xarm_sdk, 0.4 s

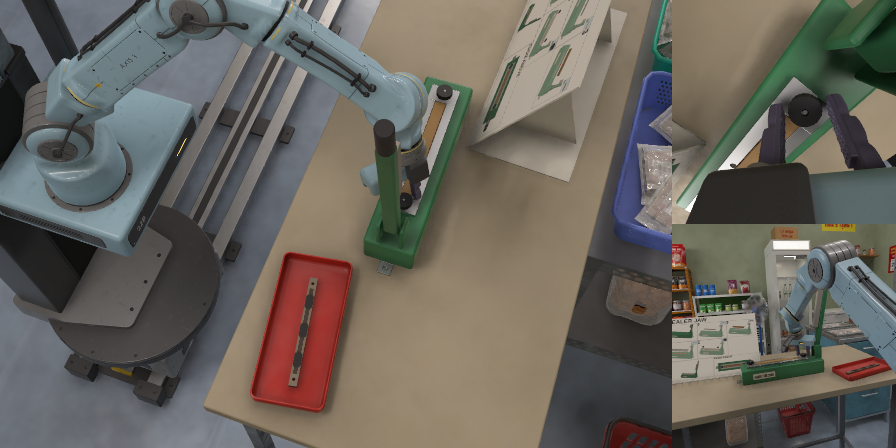R 671 86 90, 26 -21 -94, -64 -77 0, 37. Base. Camera 823 -599 1329, -18 42 -89, 94 34 -3
arm.set_servo_cartesian([670.8, 85.9, 90.0, -179.9, -19.8, -39.6])
arm.set_gripper_position(435)
base.move(0.0, 0.0, 0.0)

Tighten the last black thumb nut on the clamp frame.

arm.set_servo_cartesian([664.2, 83.8, 90.9, -179.9, -20.0, -24.4])
arm.set_gripper_position(265)
base.move(0.0, 0.1, 0.0)
